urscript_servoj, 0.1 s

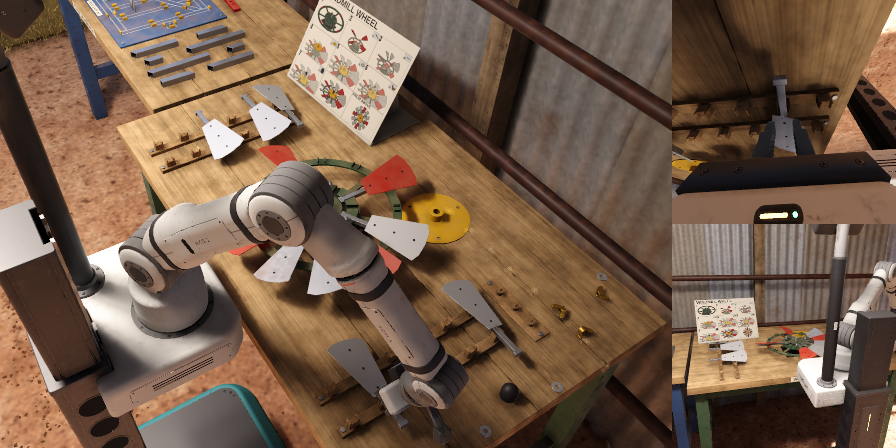R joints 61 42 99 14 64 -160, 333 -384 88, 0 45 -89, -100 -1 0, 24. Torso joints 564. Base. Camera -102 -830 1202, 38 57 -73, 84 -53 2
servoj([1.0586, 0.7249, 1.7301, 0.2493, 1.1185, -2.7971])
rq_move(198)
set_torso([0.564])
set_base([0.000, 0.000, 0.0000])

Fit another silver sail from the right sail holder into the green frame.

servoj([1.0572, 0.7276, 1.7324, 0.2495, 1.1117, -2.7969])
set_base([0.000, 0.000, -0.0005])
